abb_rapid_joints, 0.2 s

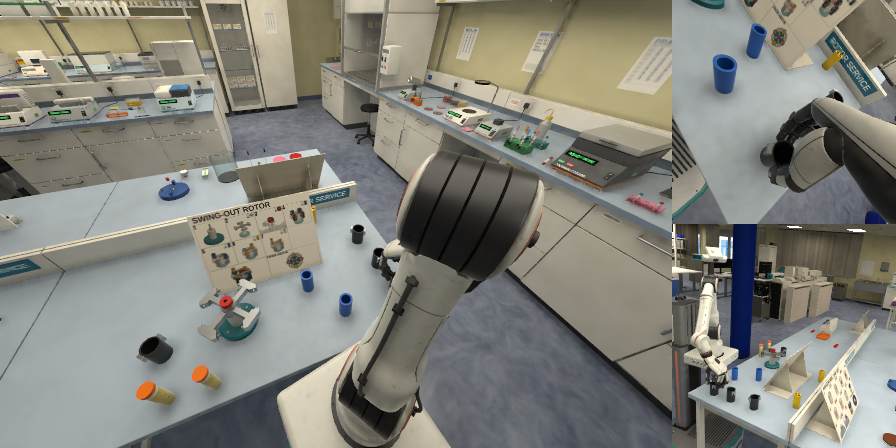R joints 65 6 130 21 54 -122, 291 -306 71, -21 -7 -98, 93 31 -22, 49, tips 21 31 177, 34 101 178, 9 102 178, -14 57 94, -30 56 84. Torso joints 537. Base. Camera 12 113 759, 63 -37 -68, -50 -86 0
MoveAbsJ [64.5,6.2,130.3,20.7,53.8,-122.2], vmax, fine, tool0;
g_MoveTo 49.5;
Set_thumb [21.2,31.1,176.9];
Set_index [33.9,101.4,178.3];
Set_middle [9.4,102.3,178.2];
Set_ring [-14.1,57.1,94.1];
Set_little [-30.2,55.6,84.2];
Set_torso [537.4];
Set_base [0.0,0.0,0.0];

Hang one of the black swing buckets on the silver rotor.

g_MoveTo 30.2;
Set_thumb [23.2,58.1,169.9];
Set_index [31.9,89.4,175.3];
Set_middle [8.4,90.3,174.2];
Set_ring [-14.1,57.1,90.1];
Set_little [-29.2,55.6,80.2];
Set_base [-0.2,0.0,0.0];
